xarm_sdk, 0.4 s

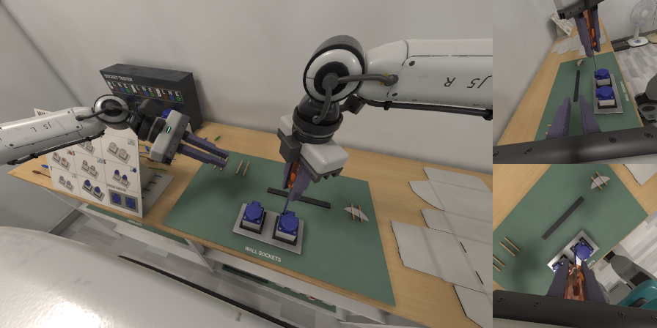R 386 -9 216, 0 -1 -100, -79 -61 1, 25. L 431 187 215, 26 -79 -55, -96 -19 -19, 20. Base. Camera 145 25 544, 64 21 -74, 31 -95 0
right.set_servo_cartesian([385.8, -9.2, 216.4, 179.7, -0.1, -52.3])
right.set_gripper_position(164)
left.set_servo_cartesian([430.5, 187.5, 215.2, -161.1, -54.4, -94.7])
left.set_gripper_position(132)
base.move(0.0, 0.0, 0.0)

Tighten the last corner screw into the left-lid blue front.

right.set_servo_cartesian([385.4, -11.0, 216.4, 179.9, -0.1, -9.3])
right.set_gripper_position(0)
left.set_servo_cartesian([430.8, 187.4, 215.3, -161.2, -54.4, -94.6])
